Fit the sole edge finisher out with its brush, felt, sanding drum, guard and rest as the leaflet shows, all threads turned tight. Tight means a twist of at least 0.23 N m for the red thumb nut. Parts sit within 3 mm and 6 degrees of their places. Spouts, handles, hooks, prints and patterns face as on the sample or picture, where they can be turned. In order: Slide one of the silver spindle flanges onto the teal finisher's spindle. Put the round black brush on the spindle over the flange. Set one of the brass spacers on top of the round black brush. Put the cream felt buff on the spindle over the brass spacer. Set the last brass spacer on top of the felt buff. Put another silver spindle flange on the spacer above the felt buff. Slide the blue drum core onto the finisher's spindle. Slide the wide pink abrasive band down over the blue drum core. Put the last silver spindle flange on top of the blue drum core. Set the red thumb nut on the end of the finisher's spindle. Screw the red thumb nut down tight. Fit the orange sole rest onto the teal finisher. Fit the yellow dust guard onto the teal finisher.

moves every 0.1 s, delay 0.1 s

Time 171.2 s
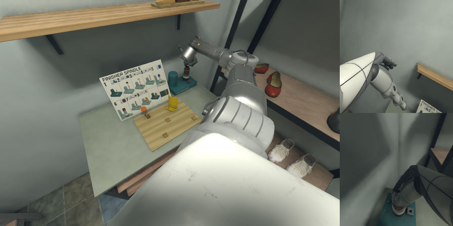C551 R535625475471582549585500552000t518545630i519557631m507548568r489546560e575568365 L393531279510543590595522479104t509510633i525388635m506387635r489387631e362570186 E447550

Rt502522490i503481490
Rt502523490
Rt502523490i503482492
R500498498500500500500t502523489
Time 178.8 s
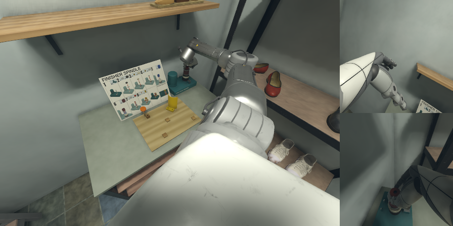C551 R536627473475584548589500546014t515529634i517571635m507548568r489547560e574568365 L393531279510543590595522479104t509510633i525388635m506387635r489387631e361570186 E447550

R500497497500506500500t503535486
R500497497500509500500t503535486
R500497498500510500500t503534486
R500496498500508500500t504535486
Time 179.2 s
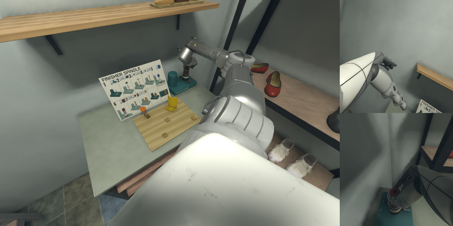C551 R536627472480584550593500537014t515529634i517571635m507548568r489547560e571569366 L393531279510543590595522479104t509510633i525388635m506387635r489387631e361570186 E447550

R500497498t504535486
Rt504535486
Rt504535486
Rt504535486
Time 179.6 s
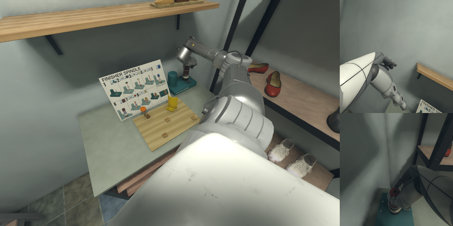C551 R536627472481584551594500534014t515529634i517571635m507548568r489547560e570569367 L393531279510543590595522479104t509510633i525388635m506387635r489387631e361570186 E447550

R500497498501503500500t504535486
R500497498501507500500t504535486
R500497498500509500500t504535486
R499497498500510500500t504535486
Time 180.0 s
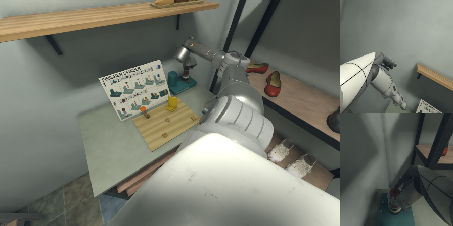C551 R536627473485584552596500527014t515529634i517571635m507548568r489547560e568570368 L393531279510543590595522479104t509510633i525388635m506387635r489387631e361570186 E447550

R500497498500508500500t504535486
Rt504535486
R501497497500502499500t504535486
Rt504535486
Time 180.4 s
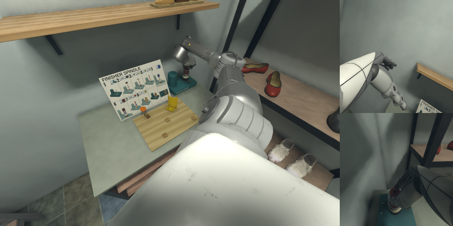C551 R536627472489584553598500521014t515529634i517571635m507548568r489547560e565571368 L393531279510543590595522479104t509510633i525388635m506387635r489387631e361570186 E447550

Rt504535486
Rt502518495i502482494
Rt500499500i500499500
Ri500501500
R500497498
Rt500501500i500501500
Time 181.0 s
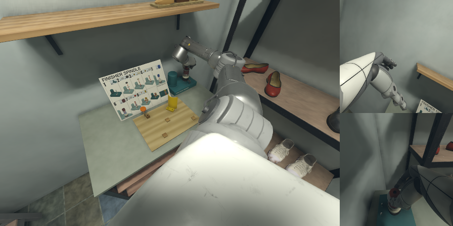C551 R536627472490584553598500520018t515527634i517574636m507548568r489547560e565571369 L393531279510543590595522479104t509510633i525388635m506387635r489387631e361570186 E447550

Rt500500499
Rt499496500i500504500m500500501
Rt499494500i500507500m500499506r500498505
Rt499495500i499506499m500498508r500497507
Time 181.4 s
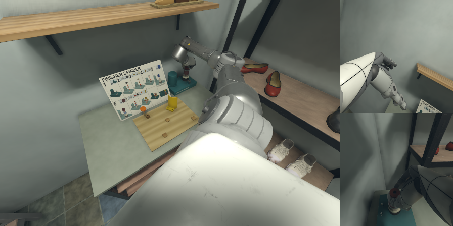C551 R536627473490584553598499520023t514524634i517577636m507548569r489546561e564571369 L393531279510543590595522479104t509510633i525388635m506387635r489387631e361570186 E447550

Rt500498500i499502500m499498508r500498508
Rt500501500i499499500m499500506r500499506
Rm499501504
Rm500500502r500499502
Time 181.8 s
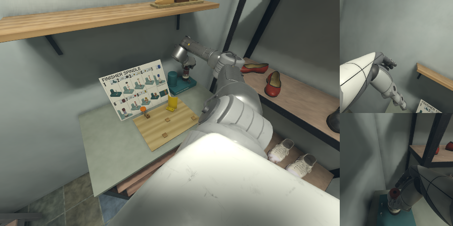C551 R536627473490584553598499520024t514522634i516579636m506547578r489544570e564571369 L393531279510543590595522479104t509510633i525388635m506387635r489387631e361570186 E447550

Rm500500502r500500501
Rr500500501
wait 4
R500499499
hold
hold
hold
R501498498500497500500t500502500i500497500
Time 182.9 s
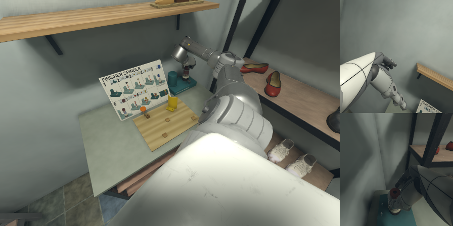C551 R536627473490584553598499520024t514523634i516579636m507547580r489544571e564571369 L393531279510543590595522479104t509510633i525388635m506387635r489387631e361570186 E447550

R502498498500493500500t501508499i501491499m500500499r500500499
R502498498500489501500t500502500i500497500m500501500r500499500
R502499499500486501500t500499500i500501500r500500501
R502498499500484500500i499504500r500500501
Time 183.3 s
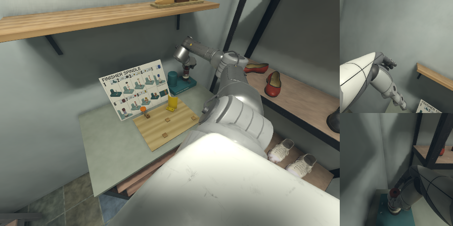C551 R536627473483584551595500532018t515526634i517575635m507547579r489543571e570569367 L393531279510543590595522479104t509510633i525388635m506387635r489387631e361570186 E447550

R502498499500483500500m500500501
R502498499501482501500
R502499499500482501500
R502498499500483501500
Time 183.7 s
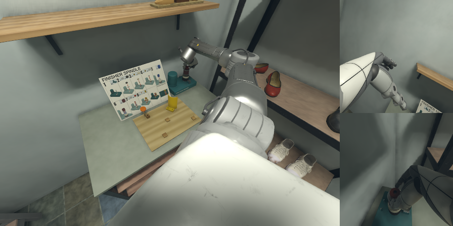C551 R536627473470584545583500555022t514524634i516578635m507547580r489543572e577565364 L393531279510543590595522479104t509510633i525388635m506387635r489387631e361570186 E447550

R502498499500483500500
R502498499500484500500
R502498499500485501500
R502499499501489501500
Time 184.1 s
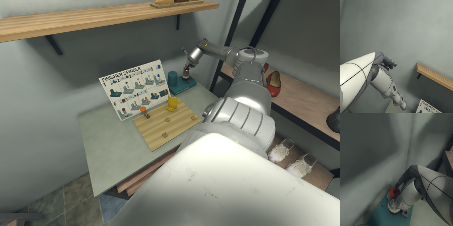C551 R536627473460584536567500574022t514524634i516578635m507547580r489543572e582563361 L393531279510543590595522479104t509510633i525388635m506387635r489387631e361570186 E447550

R502498499501493500500
R501498499500496500500
hold
hold
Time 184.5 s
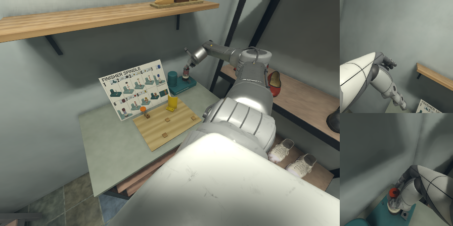C551 R537627473457584532560500580022t514524634i516578635m507547580r489543572e583563361 L393531279510543590595522479104t509510633i525388635m506387635r489387631e361571186 E447550

Rt500501500i500499500
R500499498t501505500i500495500
R499499498
Ri500495500
Rt500498500i500495500
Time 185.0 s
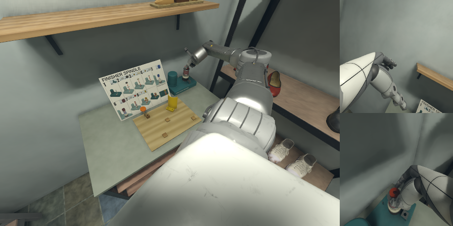C551 R536627473457584532560500580017t515527634i516575635m507547580r489543572e583563361 L393531279510543590595522479104t509510633i525388635m506387635r489387631e361570186 E447550

Rt500507498i501492498r500500499
Rt502524493i503476492m500500497r500500497
Rt504539485i506463483
Rt505542482i508460480m500500496r500500497
Rt505542481i508459480m500500497r500500497
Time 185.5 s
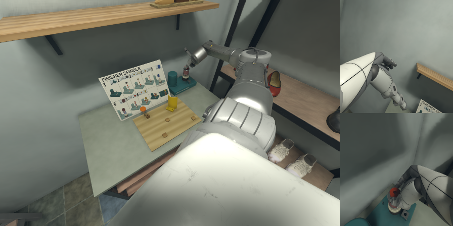C551 R536627473457584532560500580013t515530634i517572635m507547577r489543569e583563361 L393531279510543590595522479104t509510633i525388635m506387635r489387631e361570186 E447550

Rt505541482m500500497r500500497
Rt505541482m500500497r500500497
Rt505541482m500500497r500500497
Rt505541481m500500497r500501497
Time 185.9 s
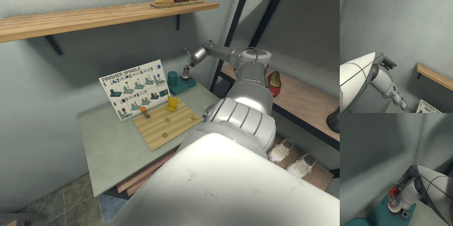C551 R536627473457584532560500580013t515530634i516572635m507547573r489543565e583563361 L393531279510543590595522479104t509510633i525388635m506387635r489387631e361570186 E447550

Rt505541481m500500497r500501497
R500498499500501500500t505541481m500500497
R500498498500505500500t505541482m500500497r500501498
R500498498500509500500t504541482m500501498
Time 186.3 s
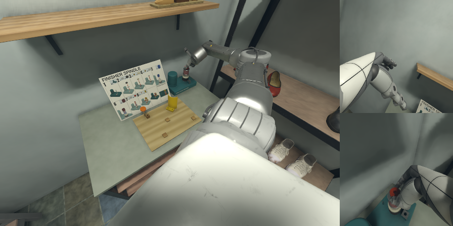C550 R536627473458584534562500578013t515530634i516572635m507547569r489545562e582563361 L393531279510543590595522479104t509510633i525388635m506387635r489387631e360570186 E447550

R499498498500511500500t504540481m500501498r500501499
R499498498501512500500t505541481m500501499r500502499
R499498498501512500500t504541481
R500497498500513500500t504540482
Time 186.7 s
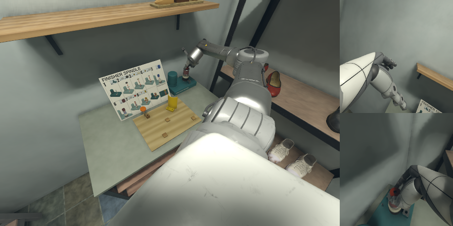C551 R536627473463584541574500567013t515530633i517572635m507548568r489547560e580563362 L393531279510543590595522479104t509510633i525388635m506387635r489387631e361570186 E447550

R500497498500513500500t504540481
R500497498500512500500t504540481
R500497498500508500500t504540481
Rt504540482
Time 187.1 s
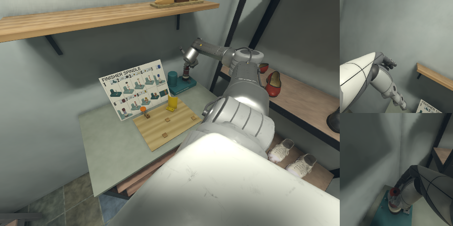C551 R536627473469584545583500556013t515530633i517572635m507548568r489547560e577565364 L393531279510543590595522479104t509510633i525388635m506387635r489387631e361570186 E447550

Rt504540482i507458479
Rt504540482
R501497498500502500500t504540482
R500497498500507500500t504540482
R500497498500513500500t504540482
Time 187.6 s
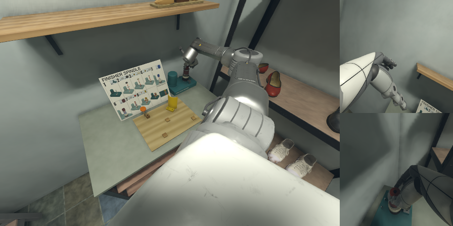C551 R536627472471584546585501553013t515530633i518572635m507548568r489547560e576565364 L393531279510543590595522479104t509510633i525388635m506387635r489387631e361570186 E447550

R499497498500515500500t504540482
R499498498501514500500t504540482
R500498498501509499500t504540482
R500497498500504499500t504540482
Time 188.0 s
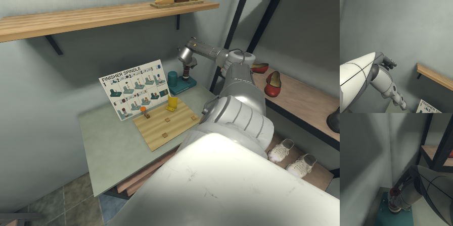C551 R536627472479584550592500538014t515530633i518572635m507548568r489547560e572567366 L393531279510543590595522479104t509510633i525388635m506387635r489387631e361570186 E447550

Rt505540482
Rt505540482
Rt503531488i504467486
Rt501511497i501488497
Rt500499500i500501500
hold
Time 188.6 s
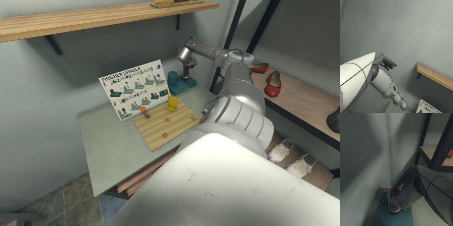C551 R536627472480584550593500537016t515529634i518573636m507548568r489547560e571567367 L393531279510543590595522479104t509510633i525388635m506387635r489387631e361570186 E447550

Ri500501500
R501499498t500500499
R501499498t500498500i500502500
Rt499494500i500506500m500499504r500499503
Rt499494501i499506500m500499506r500497506
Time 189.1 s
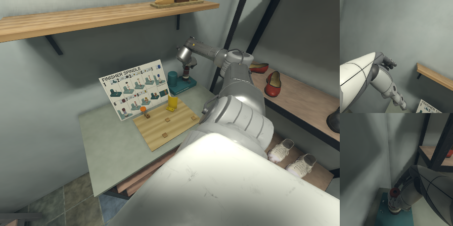C551 R536627473480584551593500537019t515526633i518576636m507548568r489547560e571567367 L393531279510543590595522479104t509510633i525388635m506387635r489387631e361570186 E447550

Rt499496501i498503500m500500506r500497507
Rt500499501i499500500m500500507r500498507
Rt500501500i499498500m500500506r500499505
Rm500499505
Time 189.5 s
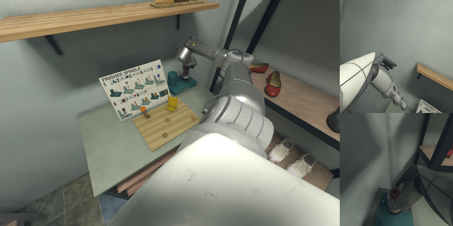C551 R536627473480584551593500536026t514522634i517580636m507547576r489544569e571567367 L393531279510543590595522479104t509510633i525388635m506387635r489387631e361570186 E447550

Rr500500502
hold
hold
R500488498t500497500i500503500
R498479495t499495500i500506500e502494500
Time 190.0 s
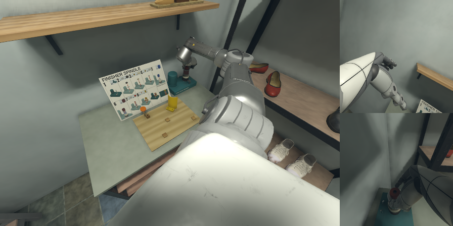C551 R536627472480584550593500536024t514522634i516579636m507547580r489543571e571566367 L393531279510543590595522479104t509510633i525388635m506387635r489387631e361570186 E447550

R493477488500498501500t499495500e507491498
R489482481500494501500e513489495
R484491475501488501500
R481500470501484501500
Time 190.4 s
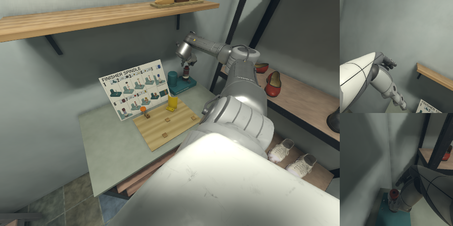C551 R532618467477584550591500542032t513518634i516585636m507547580r489543571e577561364 L393531279510543590595522479104t509510633i525388635m506387635r489387631e361570186 E447550

R477505465500482501500
R474507462500482501500
R473507461500482501500
R473507461500481501500
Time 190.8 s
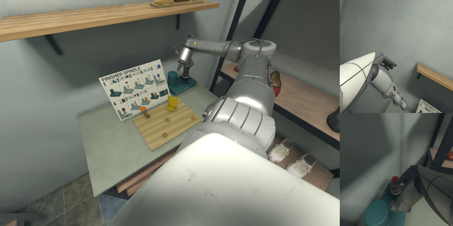C550 R521621452464583543577500564032t513517634i516585636m507547580r489543571e584553360 L393530279510543590595522479104t509510633i525388635m506387635r489387631e360570186 E447550

R473507461500481502500
R473507460500482502500e507493495
R473507461500482501500e506499496
R473508461500481501500
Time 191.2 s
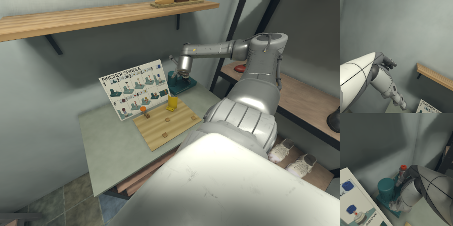C550 R508625435452582532557501582032t513517634i516585636m507547580r489543571e587550358 L393531279510543590595522479104t509510633i525388635m506387635r489387631e361570186 E447550

R473508461500481502500
R473507461500482502500
R473506462500482501500
R473507462500482501500
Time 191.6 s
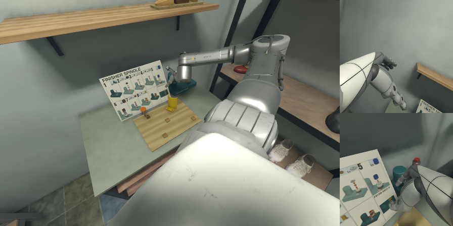C550 R495629419444581518532501595032t513517634i516585636m507547580r489543571e589551357 L393532279510543590595522479104t509510633i525388635m506387635r489387631e361571186 E447550

R472507462500482502500
R473507462500482502500
R473507462501482501500
R472506462501482501500
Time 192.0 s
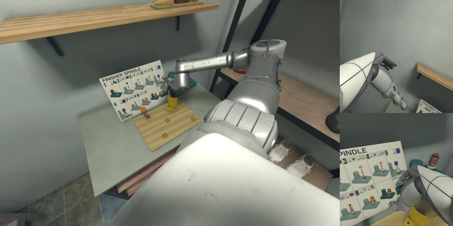C550 R483633402440580503506501600032t513517634i516585636m507547580r489543571e588557358 L393532279510543590595522479104t509510633i525388635m506387635r489387631e361571186 E447550

R473507463500482501500
R476505467500484501500
R482504475500488501500
R488502483500492501500
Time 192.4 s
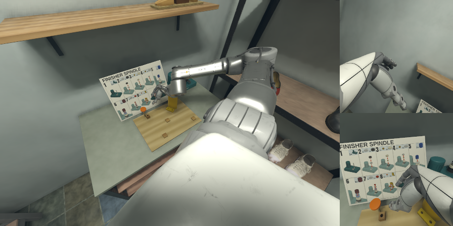C550 R471636387440579488481500598032t513517634i516585636m507547580r489543571e586562359 L393532279510543590595522479104t509510633i525388635m506387635r489387631e361571186 E447550

R495501490500496501500
R499499496
hold
hold
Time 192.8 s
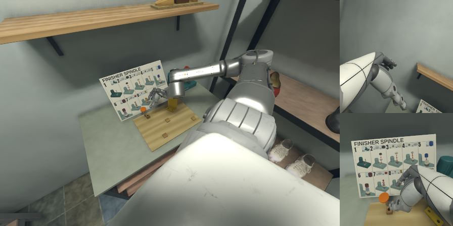C550 R469637384440579485476500597032t513517634i516585636m507547580r489543571e585563359 L393532279510543590595522479104t509510633i525388635m506387635r489387631e361571186 E447550

hold
hold
R500499499
R500500499
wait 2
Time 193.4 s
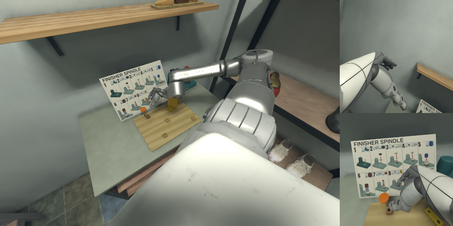C550 R469637384440579485476500597032t513517634i516585636m507547580r489543571e585563359 L393532279510543590595522479104t509510633i525388635m506387635r489387631e361571186 E447550

hold
R493504496
R486511494
R481515493
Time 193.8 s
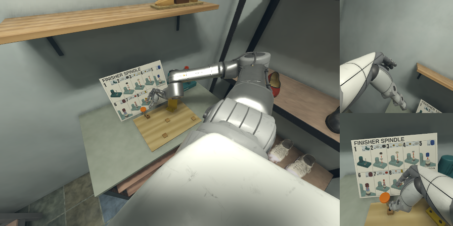C550 R466640383440579485476500597032t513517634i516585636m507547580r489543571e583569360 L393532279510543590595522479104t509510633i525388635m506387635r489387631e361571186 E447550

R480516493
R485514494500500500500
R490512495
R493510496
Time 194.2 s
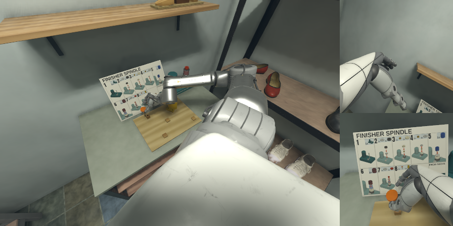C550 R459646381440579485476500597032t513517634i516585636m507547580r489543571e578580360 L393532279510543590595522479104t509510633i525388635m506387635r489387631e361571186 E447550

R494509497
R497505498
hold
hold
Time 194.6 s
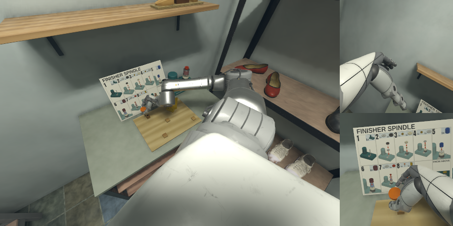C550 R457649381440579485476500597032t513517634i516585636m507547580r489543571e577583360 L393532279510543590595522479104t509510633i525388635m506387635r489387631e361571186 E447550

hold
Rt501505500i500496500
Rt501506500i500494500
Rt501506500
Rt501504500i500494500
Rt501503500i500494500
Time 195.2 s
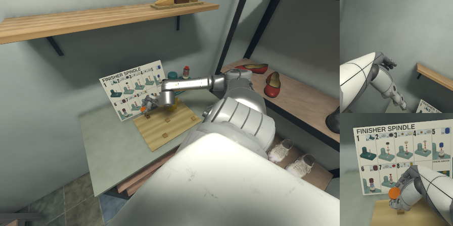C550 R457649381440579485476500597023t514523634i516579636m507547580r489543571e577583360 L393532279510543590595522479104t509510633i525388635m506387635r489387631e361571186 E447550

Rt501503500i500494500
Rt500500499i500498500
Rt500505499i500494499r500500499
Rt501509498i501490497m500500497r500500497
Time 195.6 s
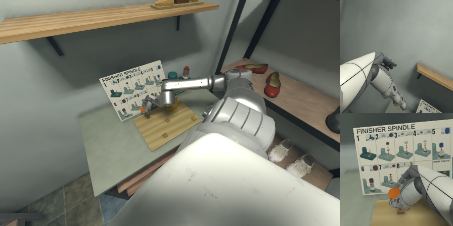C550 R457649381440579485476500597021t514524634i516576636m507547580r489543571e577583360 L393532279510543590595522479104t509510633i525388635m506387635r489387631e361571186 E447550

Rt501512498i502488497
Rt501512498m500500496r500500497
Rt501513498m500500497r500500497
Rt501513498m500500497r500500497
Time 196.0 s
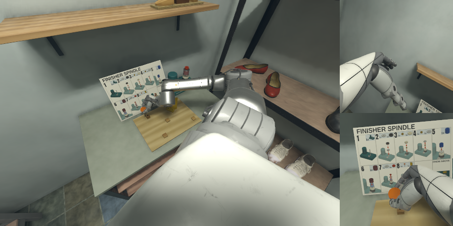C550 R457649381440579485476500597020t514524634i517574635m507547576r489544568e577583360 L393532279510543590595522479104t509510633i525388635m506387635r489387631e361571186 E447550

Rt501512498m500500497r500500497
Rt501512498m500500497r500501497
R501494499
R502485500t501512497m500500497r500501497
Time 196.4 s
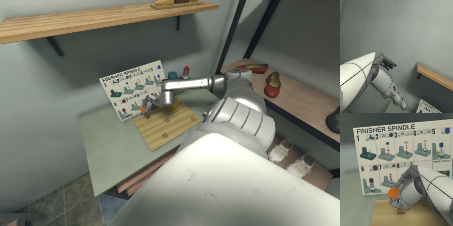C550 R457648381440579485476500597019t514525634i517574635m507547572r489544564e577582360 L393532279510543590595522479104t509510633i525388635m506387635r489387631e361571186 E447550

R507479506500501500500
R516479514500505500500
R526483522500508500500t501512498m500501498r500501498
R533489528500510500500
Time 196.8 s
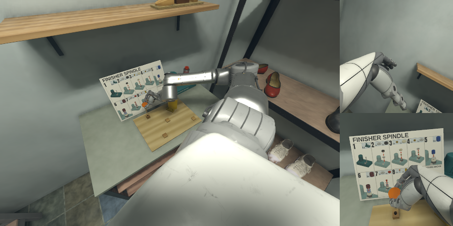C550 R464640387439579489482500598019t514525634i517574635m507547569r489545561e582573360 L393532279510543590595522479104t509510633i525388635m506387635r489387631e361571186 E447550

R536492532500511500500
R537492534500512500500
R537492534500512500500
R537492533501512500500
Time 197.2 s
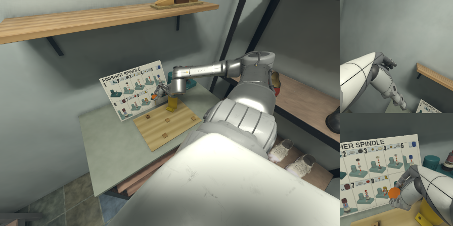C550 R480637403438579499500501600020t514525634i517574635m507548568r489546560e588562357 L393532279510543590595522479104t509510633i525388635m506387635r489387631e361571186 E447550

R536492533501512500500e507478497
R536492533500512500500
R536491533500512499500
R537491533501512499500
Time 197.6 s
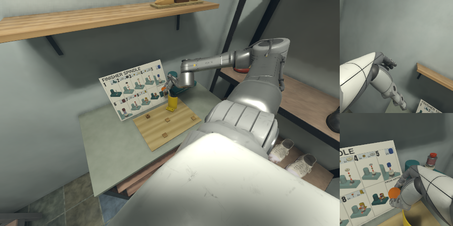C550 R496634418439579510518501598020t514525634i517574635m507548568r489546560e590550356 L393531279510543590595522479104t509510633i525388635m506387635r489387631e361571186 E447550

R536491533501512500500
R536492533500512500500
R536492533500512500500
R537492533501512499500
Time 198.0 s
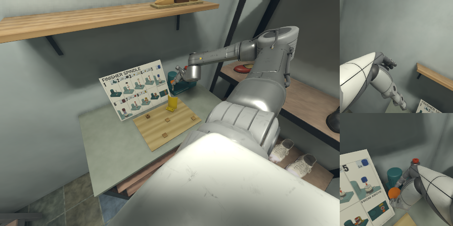C550 R512631434442579521535501594020t514525634i517574635m507548568r489546560e590543355 L393531279510543590595522479104t509510633i525388635m506387635r489387631e361571186 E447550

R536491533501512499500
R536491533500512500500
R536491532500512500500
R537491533501512499500
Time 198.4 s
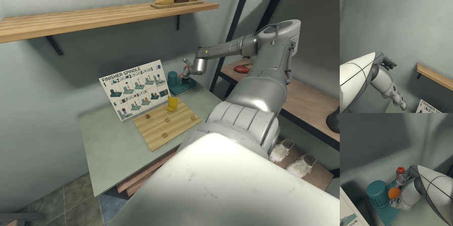C550 R529628449447579531551501586020t514525634i517574635m507548568r489546560e589541356 L393531279510543590595522479104t509510633i525388635m506387635r489387631e361571186 E447550

R534492531501511499500
R529493526500510500500
R522498519500508500500
R514504511
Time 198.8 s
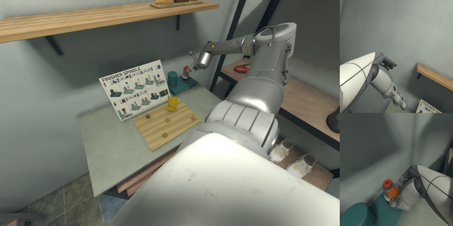C551 R542626461452579538563501578020t514525634i517574635m507548568r489546560e589544356 L393531279510543590595522479104t509510633i525388635m506387635r489387631e361571186 E447550

R506506504501502500500
R502502500501501500500
hold
R500498498
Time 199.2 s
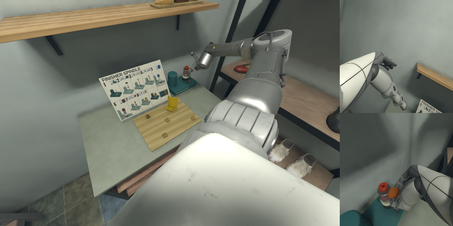C551 R543628463453579539564500577020t514525634i517574635m507548568r489546560e589547357 L393531279510543590595522479104t509510633i525388635m506387635r489387631e361571186 E447550

hold
R501500498
R501502498499500501500
R501504498
